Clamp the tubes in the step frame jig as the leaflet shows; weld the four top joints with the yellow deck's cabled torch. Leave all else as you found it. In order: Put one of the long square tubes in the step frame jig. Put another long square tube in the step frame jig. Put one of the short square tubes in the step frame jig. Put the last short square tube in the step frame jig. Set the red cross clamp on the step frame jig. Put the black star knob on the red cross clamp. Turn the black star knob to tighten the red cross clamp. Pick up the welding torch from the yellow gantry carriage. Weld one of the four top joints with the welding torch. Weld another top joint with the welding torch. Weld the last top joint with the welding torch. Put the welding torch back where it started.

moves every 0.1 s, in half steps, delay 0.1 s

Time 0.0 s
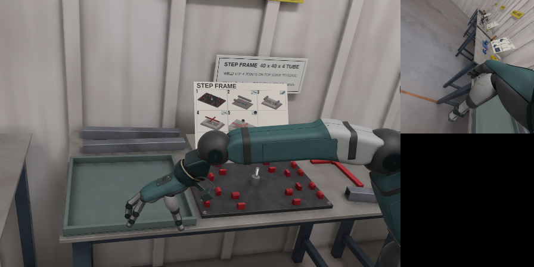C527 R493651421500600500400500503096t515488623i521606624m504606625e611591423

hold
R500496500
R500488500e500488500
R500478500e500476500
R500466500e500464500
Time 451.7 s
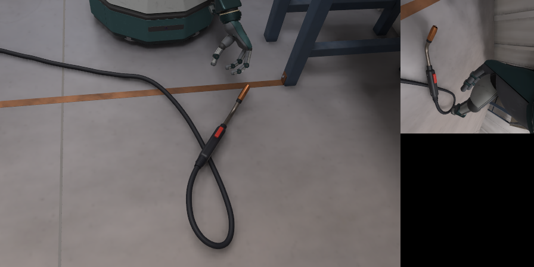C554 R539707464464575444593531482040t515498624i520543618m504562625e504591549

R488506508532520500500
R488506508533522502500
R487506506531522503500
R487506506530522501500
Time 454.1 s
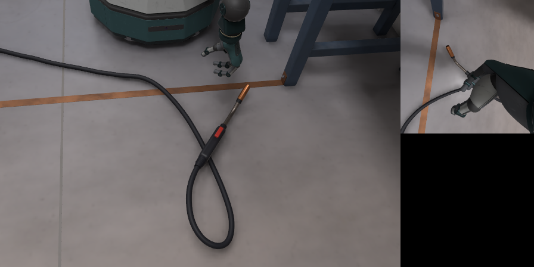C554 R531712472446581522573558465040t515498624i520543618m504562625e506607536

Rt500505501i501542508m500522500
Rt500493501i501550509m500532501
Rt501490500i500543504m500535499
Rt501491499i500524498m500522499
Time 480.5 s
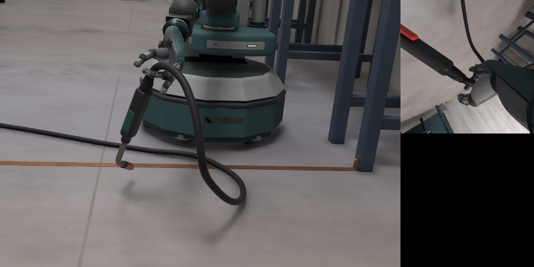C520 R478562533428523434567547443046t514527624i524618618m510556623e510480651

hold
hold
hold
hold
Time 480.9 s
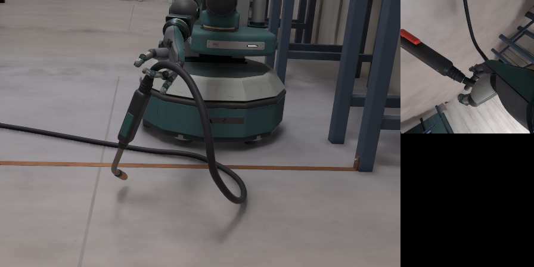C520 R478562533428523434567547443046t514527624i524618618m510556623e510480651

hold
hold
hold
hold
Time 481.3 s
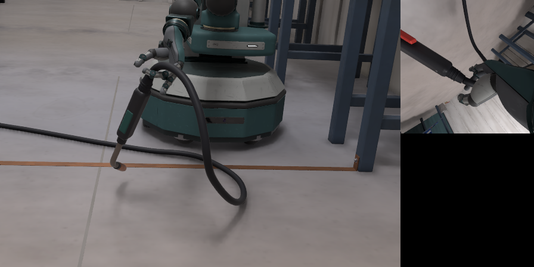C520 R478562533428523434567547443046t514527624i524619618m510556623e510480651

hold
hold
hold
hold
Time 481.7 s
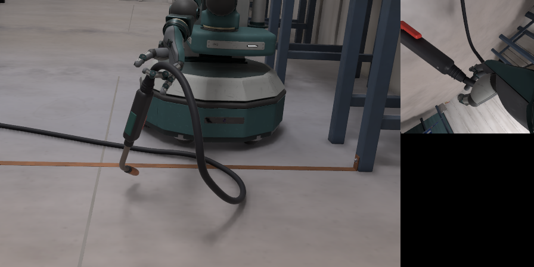C520 R478562533428523434567547443046t514527624i524619618m510556623e510480651

hold
hold
hold
hold
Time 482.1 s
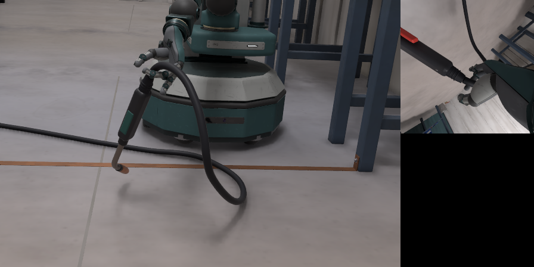C520 R477562533428523434567547443046t514527624i524619618m510556623e510480651

hold
Ri500503498
hold
hold
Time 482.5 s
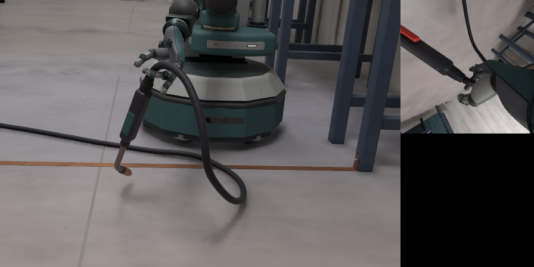C520 R478562533428523434567547443046t514527624i524619618m510556623e510480651

hold
hold
hold
hold
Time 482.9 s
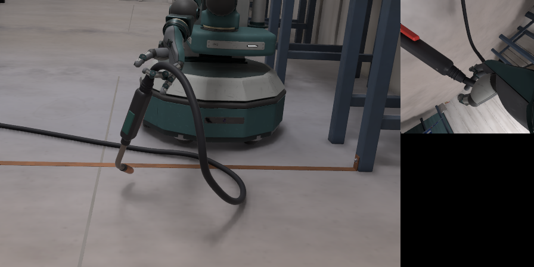C520 R477562533428523434567547443046t514527624i524619618m510556623e510480651

hold
hold
hold
hold
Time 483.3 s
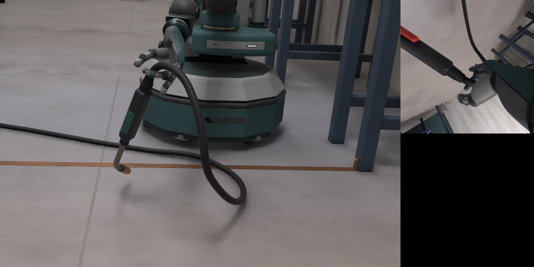C520 R478562533428523434567547443046t514527624i524619618m510556623e510480651

hold
hold
hold
Ri499504498m498495498
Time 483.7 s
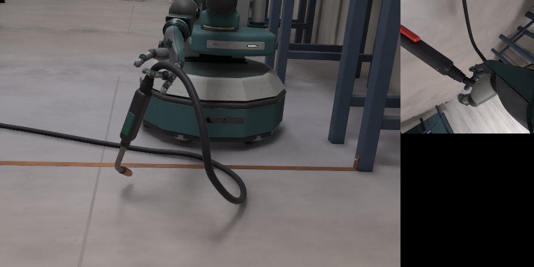C520 R478562533428523434567547443046t514527624i524619618m510556623e510480651

Ri500504498m497493496
hold
Ri500503498
Ri500503498m498493496
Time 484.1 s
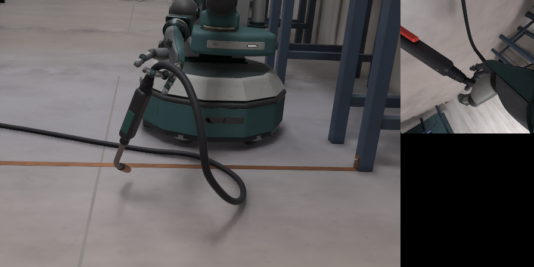C520 R477562533428523434567547443047t514527624i524622616m508555622e510480651

Ri500503498m498493496
Ri500503498m498493496
Ri500503498m498493496
Ri500503498m498493496
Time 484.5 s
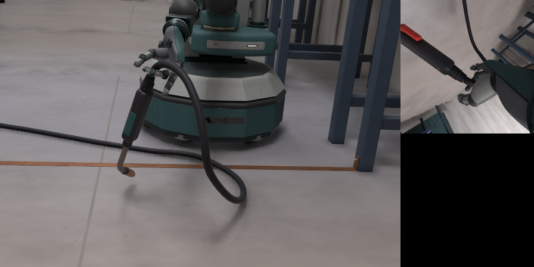C520 R477562533428523434567547443047t514527624i524624615m507553620e510480651

Ri501503498m499493496
Ri501503498m499493496
Ri500503497m499493495
Ri500503497
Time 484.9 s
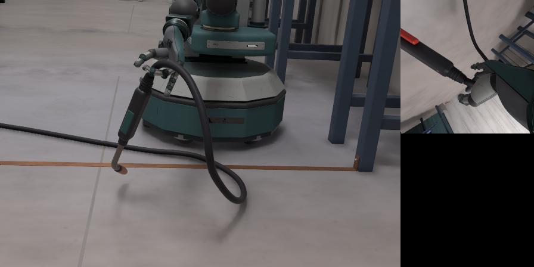C520 R477562533428523434567547443047t514527624i524627613m505550617e510480651

Rm500493495
Rm500493495
hold
Rm498494495
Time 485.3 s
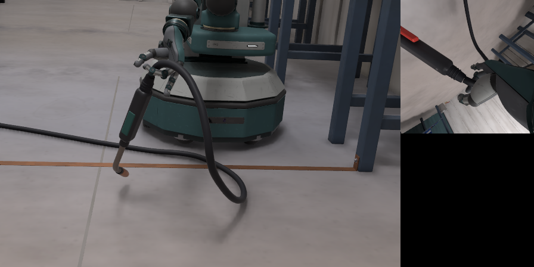C520 R477562533428523434567547443046t514527624i524627613m506548615e510480651

Rm499494495
Ri500503498m498494495
Rm498494495
Ri500503498m499494495
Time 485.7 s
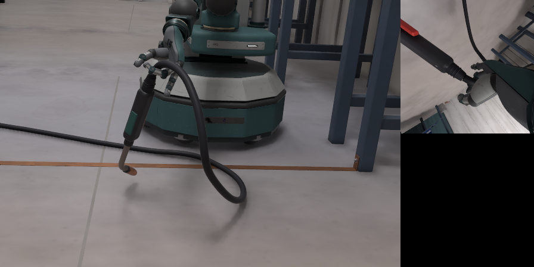C520 R477562533428522434567547443045t514527624i524629612m506545612e510480651

Ri501503498m498494495
Ri501503498m499494495
Ri500503497m499494494
Ri500503497
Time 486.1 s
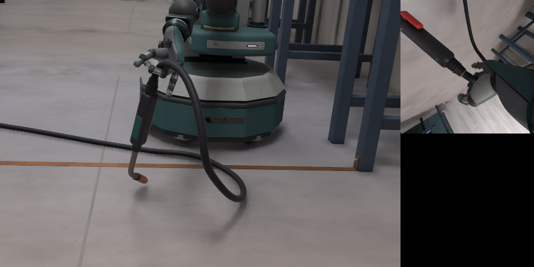C520 R477562533428522434567547443045t514527624i525632609m505542608e510480651

Ri500503497m500495494
Ri500504497m500495495
Rm500495494
Ri500501499m500495494
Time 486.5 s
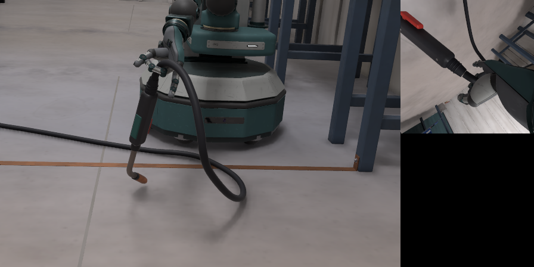C520 R477562533428522434567547443046t514527624i525636605m505539604e510480651

Ri500501499m501495494 B499500500
Ri500501499m501495494 B496500500
Ri501500500 B493500500
Ri500499500m500497495 B491500500
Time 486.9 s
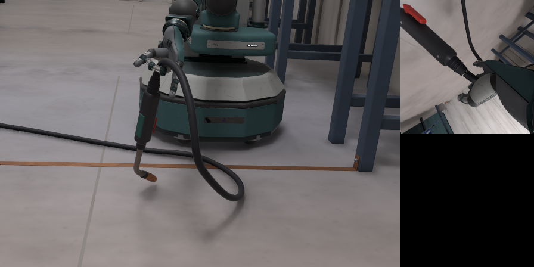C520 R477562535428522434567547443045t514527624i525637605m505537600e510480653

B491500500
B492500500
Ri500500501 B494500500
Ri500499502 B496500500
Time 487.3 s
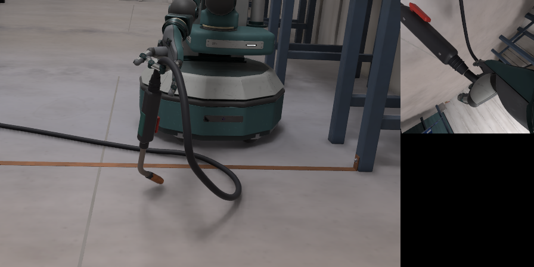C520 R476562538428522434567547443045t514527624i525636605m505537599e509480656

Ri500500501
Ri500501499
Ri500503497
B499500500
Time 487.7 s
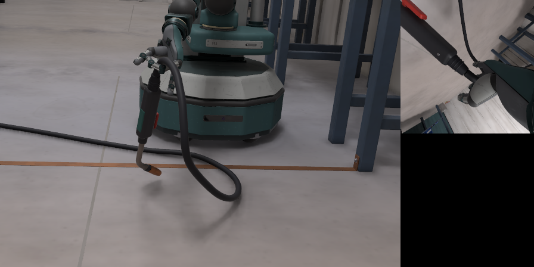C520 R476562538428522434567547443045t514527624i525636605m505537599e509480656

hold
B498500500
B498500500
B497500500
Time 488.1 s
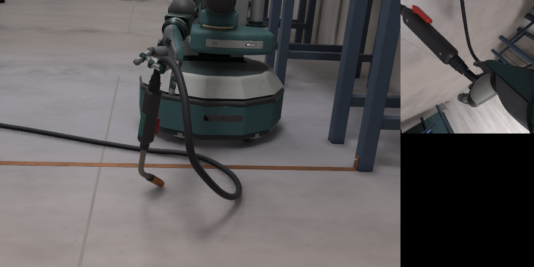C520 R476562539428522434567547443046t514527624i525638604m505537599e509480657

B497500500
B496500500
B496500500
B496500500
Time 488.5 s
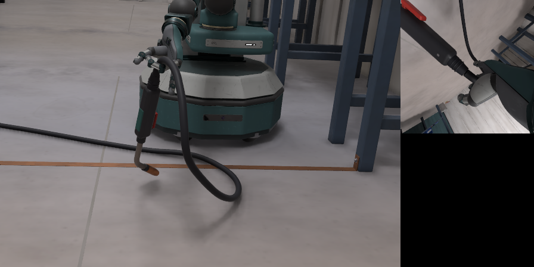C520 R476562541428522434567547443046t514527624i525638604m505536599e509480659

B496500500
B496500500
B496500500
B495500500
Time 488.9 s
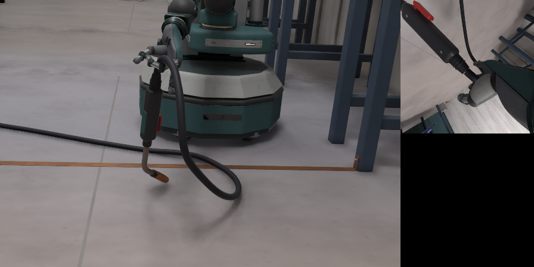C520 R476562542428522434567547443046t514527624i525638604m505536599e508480660

B495500500
B495500500
B495500500
B494500500
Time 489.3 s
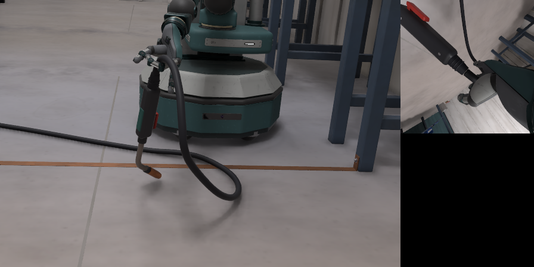C520 R475562544428522434567547443046t514527624i525638604m505537599e508480662

B494500500
B494500500
B494500500
B494500500
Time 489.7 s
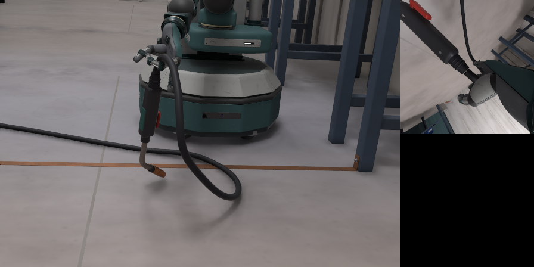C520 R475562547428522434567547443046t514527624i525638604m505536599e508480665

B495500500
B495500500
B494500500
B494500500
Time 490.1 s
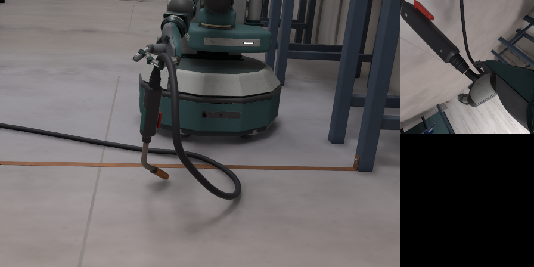C520 R475562549428522434567547443046t514527624i525638604m505536599e507480667

B495500500
B495500500
B495500500
B495500500
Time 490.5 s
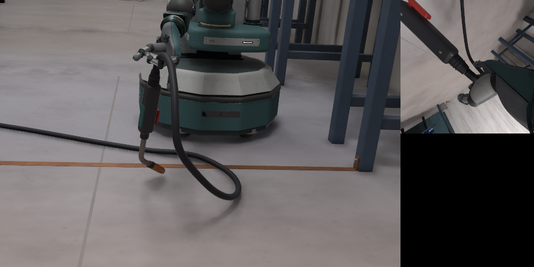C520 R474562552428522434567547443046t514527624i525638604m505536599e507480669

B495500500
B495500500
B496500500
B496500500
